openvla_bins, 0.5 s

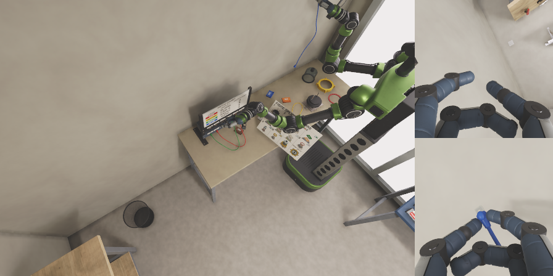R 679 -842 1359, -64 -72 28, 67 -33 66, 0, tips 0 -11 146, 12 12 147, -12 -22 98. L 94 -81 1366, -93 32 19, 1 53 -85, 0, tips 0 12 145, 12 -21 147, -12 22 97. Base. Camera 2552, -5 -44 -89

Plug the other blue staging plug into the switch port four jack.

126 124 120 126 128 129 0 128 128 128 128 128 128 128 128 128 128 128 128 128 128 128 0 128 128 128 128 128 128 128 128 128 128 128 128
